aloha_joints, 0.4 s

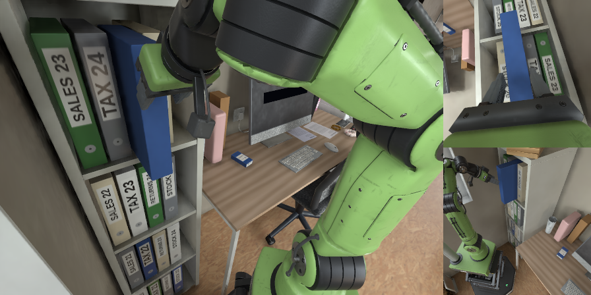R joints -101 2 -79 77 78 47 -16, 370 -84 583, 54 -52 -66, 70 71 1, 51. Torso joints 182. Camera 224 244 726, 8 -82 -57, -99 -15 8
[-1.765, 0.033, -1.377, 1.336, 1.364, 0.823, -0.276, 0.55, 0.182]

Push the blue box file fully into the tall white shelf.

[-1.650, -0.068, -1.060, 1.467, 1.497, 0.679, -0.191, 0.20, 0.182]
